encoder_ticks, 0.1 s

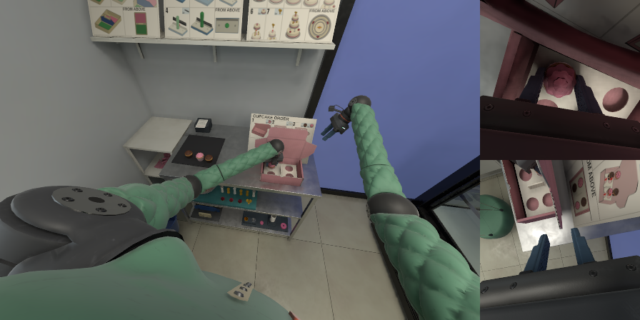R joints 58 2 -26 51 50 -104 -84, 998 -4 275, -15 40 -91, 94 35 -1, 35. L joints 34 25 -41 83 27 -86 64, 869 225 39, 24 9 -97, 52 -85 5, 47. Torso joints 931. Base. Head 30 46. Camera 139 43 840, 60 35 -72, 50 -87 0
2713,2066,1750,2632,2612,866,1092,35,2432,2334,1586,2991,2354,1072,2774,47,931,0,0,2048,2386,2568

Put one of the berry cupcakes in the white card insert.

2713,2066,1750,2631,2612,866,1092,35,2430,2334,1589,2990,2353,1073,2779,61,931,0,0,2048,2385,2569
